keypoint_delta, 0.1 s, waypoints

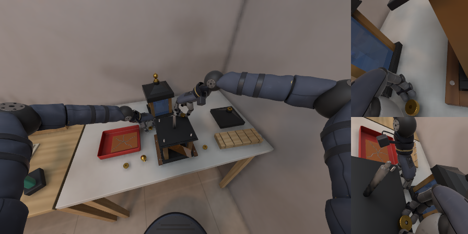R 40 409 431, 0 100 1, -92 0 39, 16, tips 15 32 123, 23 65 125, 6 61 124, -10 43 56, -22 41 51. L -158 575 481, 0 100 2, -63 1 -78, 35, tips 15 -22 125, 24 -71 126, 6 -72 125, -9 -40 66, -21 -39 59. Base. Head 0 45. Camera 590, 0 71 71, 100 0 0

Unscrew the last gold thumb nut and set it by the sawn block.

R499500499485500519511500477t503513496i498489497m500495498r499499500l501499502 L499501501504500501498501494t499498500i499500500m500499500r500500500l500500500 B500500500 E502503
